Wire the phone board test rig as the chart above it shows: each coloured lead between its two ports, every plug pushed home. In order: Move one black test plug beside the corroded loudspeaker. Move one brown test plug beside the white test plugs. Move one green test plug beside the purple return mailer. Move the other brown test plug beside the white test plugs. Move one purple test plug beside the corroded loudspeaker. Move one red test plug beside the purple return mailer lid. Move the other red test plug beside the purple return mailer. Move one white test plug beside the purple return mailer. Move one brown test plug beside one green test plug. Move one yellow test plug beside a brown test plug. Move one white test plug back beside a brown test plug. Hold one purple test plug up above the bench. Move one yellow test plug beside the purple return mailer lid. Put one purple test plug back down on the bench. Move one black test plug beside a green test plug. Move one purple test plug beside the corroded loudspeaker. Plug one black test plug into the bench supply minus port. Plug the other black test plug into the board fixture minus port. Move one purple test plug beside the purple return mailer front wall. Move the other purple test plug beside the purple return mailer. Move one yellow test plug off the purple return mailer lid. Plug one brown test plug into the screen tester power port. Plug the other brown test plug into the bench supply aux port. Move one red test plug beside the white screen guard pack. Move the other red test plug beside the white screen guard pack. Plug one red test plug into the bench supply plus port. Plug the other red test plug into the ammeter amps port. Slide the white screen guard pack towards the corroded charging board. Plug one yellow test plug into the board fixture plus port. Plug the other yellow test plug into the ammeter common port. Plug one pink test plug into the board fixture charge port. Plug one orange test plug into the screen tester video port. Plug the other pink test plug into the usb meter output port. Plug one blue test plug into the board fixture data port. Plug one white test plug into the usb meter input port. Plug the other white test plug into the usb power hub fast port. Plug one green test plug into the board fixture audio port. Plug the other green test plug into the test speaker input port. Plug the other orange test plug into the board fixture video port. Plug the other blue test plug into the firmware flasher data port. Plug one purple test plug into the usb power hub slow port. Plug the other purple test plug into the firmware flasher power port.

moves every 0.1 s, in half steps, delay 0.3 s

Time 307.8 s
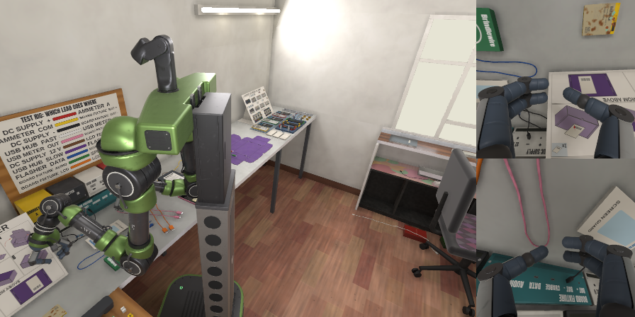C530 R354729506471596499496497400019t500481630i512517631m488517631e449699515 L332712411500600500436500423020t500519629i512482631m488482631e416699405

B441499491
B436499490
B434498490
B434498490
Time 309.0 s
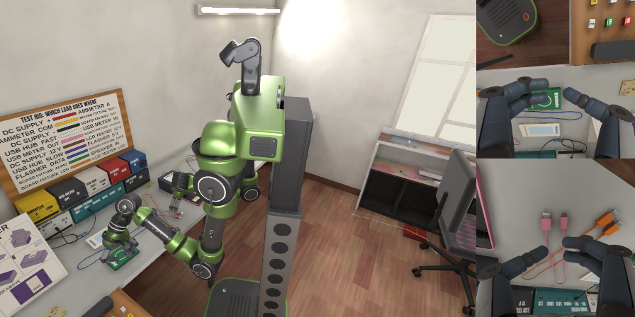C530 R425729507471596501489497401019t500481630i512517631m488517631e519699509 L396711413499600500431500428020t500519629i512482631m488482631e478699402

B501490497
B499484495
B498478493
B497471491
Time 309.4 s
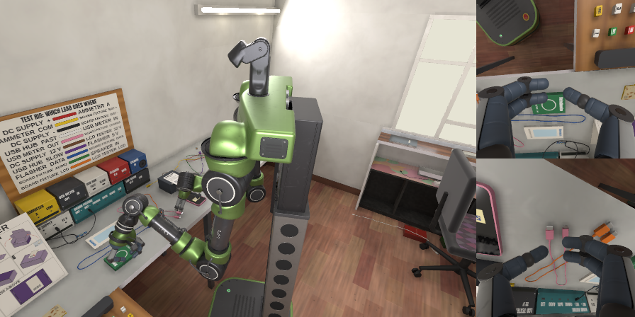C530 R429729507471596501488498401019t500481630i512517631m488517631e524699509 L400711413500600500431500428020t500519629i512482631m488482631e483699402

B498466489
B498461488
B497456486
B496451484
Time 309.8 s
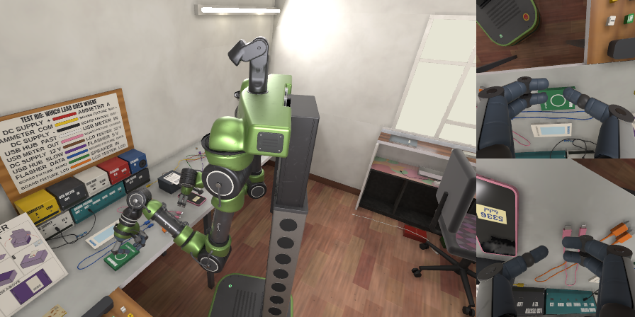C530 R432729518471596502486498401019t500481630i512517631m488517631e527699517 L401712424500600500429500429020t500519629i512482631m488482631e484699411

B496446483
B496442482
B495439480
B495436479
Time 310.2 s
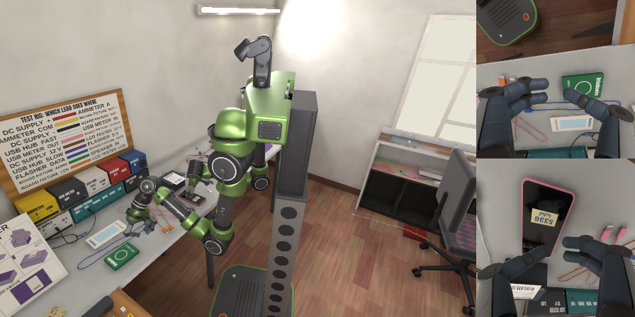C530 R439729539471596503482498402019t500481630i512517631m488517631e534699535 L404712447500600500426500432020t500519629i512482631m488482631e487699431

B495432478
B495429478
B494428477
B494427477
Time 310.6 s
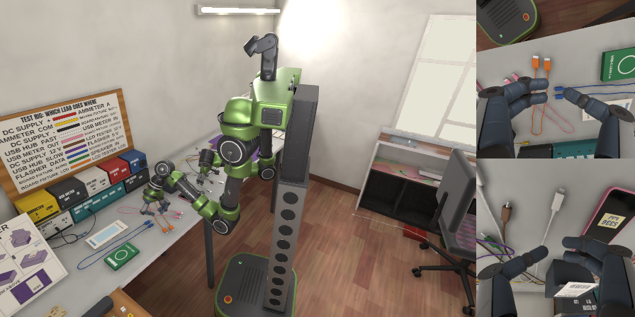C530 R451729569471596504477497403019t500481630i512517631m488517631e546699559 L411712479500600500423500437020t500519629i512482631m488482631e492699458

B494425476
B494424476
B494425476
B494426476
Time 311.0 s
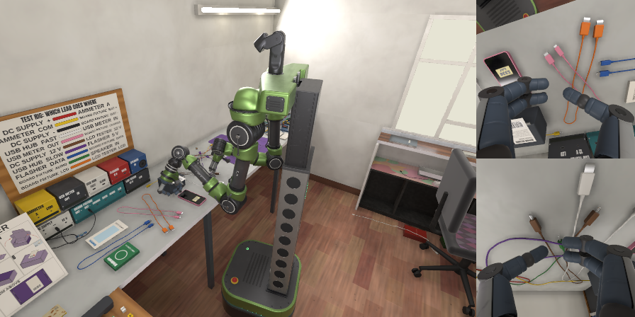C530 R465729599472596506471497404019t500481630i512517631m488517631e561699586 L420712511500600500419500441020t500519629i512482631m488482631e501699489

B494426476
B495427477
B495430478
B495432478
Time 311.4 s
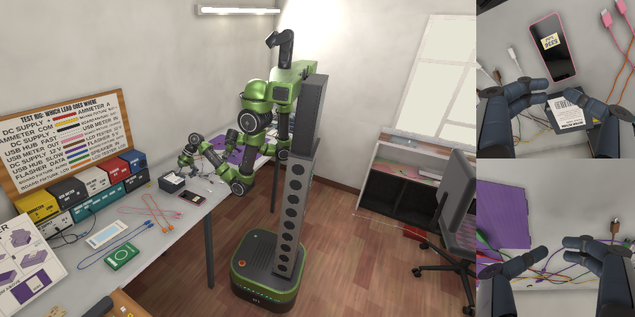C530 R487729638472596508464497407019t500481630i512517631m488517631e579699614 L434712554500600500415500448020t500519629i512482631m488482631e512699521

B495435479
B495438480
B495442481
B496446483
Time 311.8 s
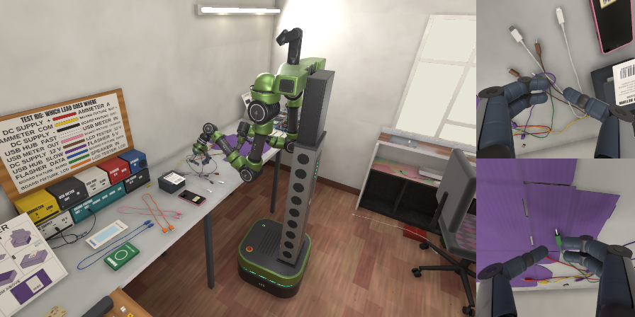C530 R507729669473596510458497409019t500481630i512517631m488517631e598699639 L449712589500600500411500454020t500519629i512482631m488482631e524699551

B497451485
B497456486
B497461487
B498466489
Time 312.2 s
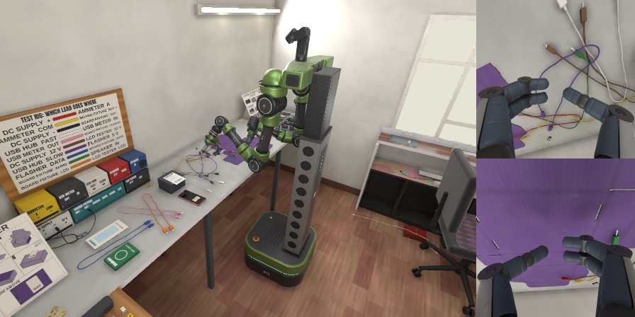C530 R526729694473596511453497412019t500481630i512517631m488517631e614699659 L464711617500600500409500459020t500519629i512482631m488482631e536699575

B498471491
B498477493
B499483494
B500489496
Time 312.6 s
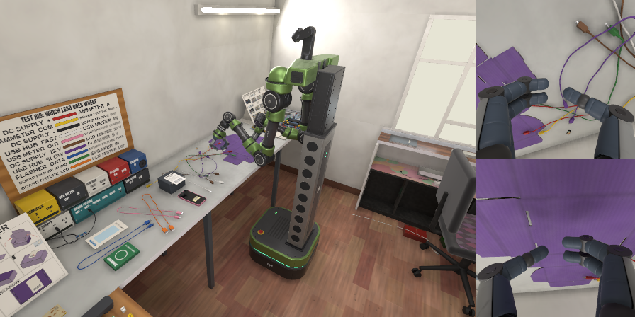C530 R539729710474596512449497414019t500481630i512517631m488517631e626699672 L474711636500600500407500462020t500519629i512482631m488482631e545699591

hold
hold
hold
hold
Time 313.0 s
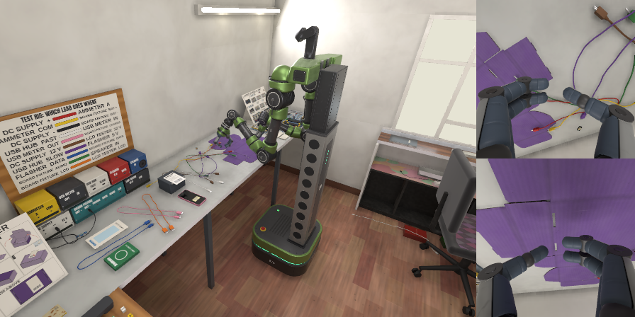C530 R546729717474596513448497415019t500481630i512517631m488517631e632699678 L479711644500600500407500464020t500519629i512482631m488482631e550699599

hold
hold
L489506509500494500500t500502500i500498500m500499500
L470516516500484500500
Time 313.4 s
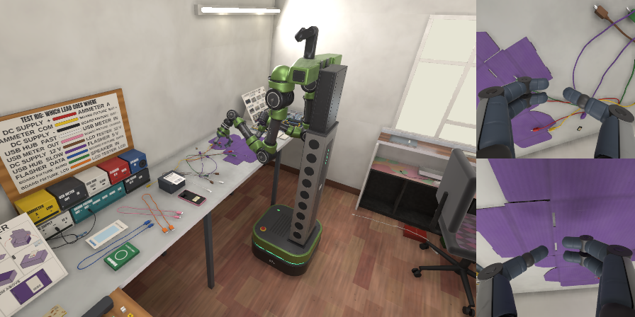C530 R545729717474596513448497415019t500481630i512517631m488517631e632699678 L479712644500600500407500464020t500519629i512482631m488482631e550699599

L444528531502472498500
L422540542502462498500m500499500
L402550556504452499500
L391556563504448499500
